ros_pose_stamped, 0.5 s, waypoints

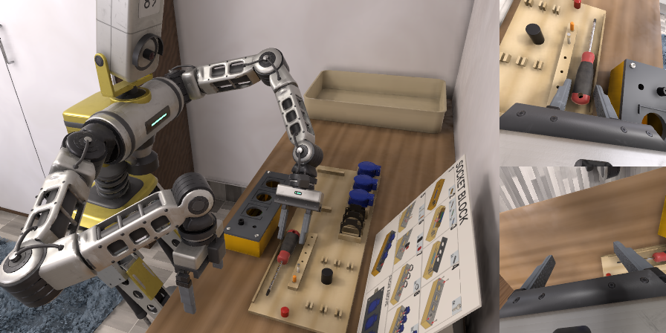R 378 -331 102, 0 0 -100, 3 100 0, 110. L 484 -69 33, -2 -64 -77, -100 3 0, 43. Base. Camera 675 -836 707, -31 80 -51, 94 34 -4
right_pose: {position: {x: 0.3783, y: -0.3308, z: 0.1023}, orientation: {x: -0.013, y: -1.000, z: 0.001, w: 0.001}}
right_gripper: {position: 0.1100}
left_pose: {position: {x: 0.4845, y: -0.0693, z: 0.0327}, orientation: {x: 0.654, y: -0.676, z: 0.235, w: 0.245}}
left_gripper: {position: 0.0429}
base: {forward: 0.0000, left: 0.0000, turn_left: 0.000}

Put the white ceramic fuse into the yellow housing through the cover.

right_pose: {position: {x: 0.3891, y: -0.3163, z: 0.1223}, orientation: {x: -0.013, y: -1.000, z: 0.001, w: 0.001}}
right_gripper: {position: 0.0700}
left_pose: {position: {x: 0.4811, y: -0.0599, z: 0.0827}, orientation: {x: 0.654, y: -0.676, z: 0.235, w: 0.245}}
base: {forward: -0.0001, left: 0.0000, turn_left: 0.000}
